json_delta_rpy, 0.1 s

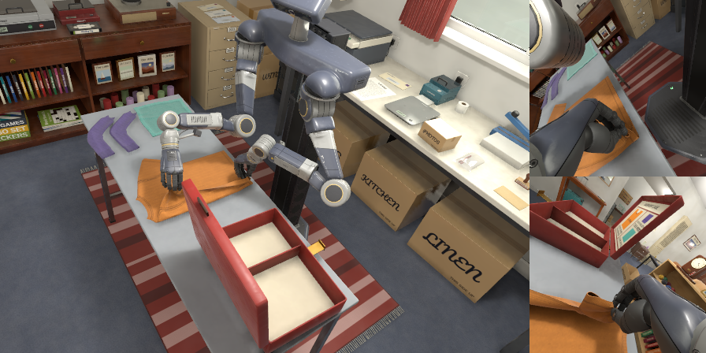R 523 48 108, 7 19 -98, 33 92 20, 0, tips 16 44 122, 21 57 125, 4 55 124, -12 52 121, -27 54 109. L 221 71 53, 0 14 -99, 0 99 14, 0, tips 16 -53 119, 25 -47 123, 4 -54 125, -12 -48 122, -27 -50 110. Base. Camera 932 960 1120, -49 -54 -68, -81 56 13

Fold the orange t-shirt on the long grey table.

{"right": {"position": {"x": 0.8, "y": -8.5, "z": -3.8}, "rotation": {"roll": 0.9, "pitch": -0.3, "yaw": 0.1}}, "left": {"position": {"x": -0.4, "y": -4.8, "z": -1.6}, "rotation": {"roll": 0.6, "pitch": 0.3, "yaw": 0.0}}}
